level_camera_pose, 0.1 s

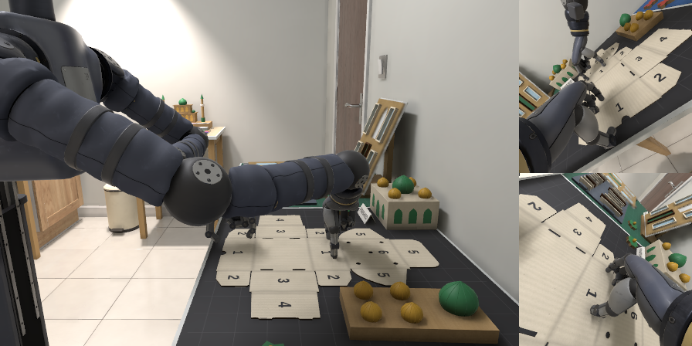R 155 361 789, 0 100 1, 7 -1 100, 53, tips 15 0 124, 15 92 126, 6 44 75, -10 40 66, -21 39 60. L -66 351 797, 19 98 -2, -97 19 12, 40, tips 15 -10 115, 15 -84 117, 6 -44 75, -10 -40 66, -21 -39 59. Base. Camera 378, 0 24 97, 100 2 0
R539590447500600501507499600053t500500500i500500500m500500500r500500500l500500500 L483588449519598498403519512040t500500500i500500500m500500500r500500500l500500500 B500500500

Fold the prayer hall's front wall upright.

R539595447500600500507500600053t500500501i500501500 L484588449519598498403519512040t500500501l501500500
